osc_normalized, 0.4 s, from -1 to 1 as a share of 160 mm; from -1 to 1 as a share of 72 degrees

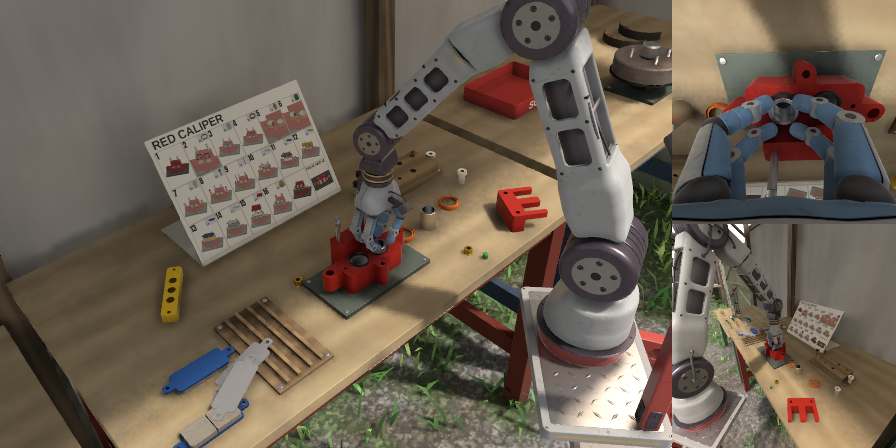R 704 -166 907, 2 0 -100, 66 75 1, 20, tips 18 -19 144, 18 17 144, -18 14 143, -18 -16 144. Base. Camera 626 873 1752, 12 -78 -61, -99 -12 -5

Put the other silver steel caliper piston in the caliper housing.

[-0.125, -0.192, 0.482, 0.000, 0.000, 0.000, 0.33, 0.000, -0.049, 0.006, 0.000, 0.065, 0.009, 0.000, 0.066, 0.008, 0.000, -0.057, 0.007, 0.000, 0.000, 0.000]
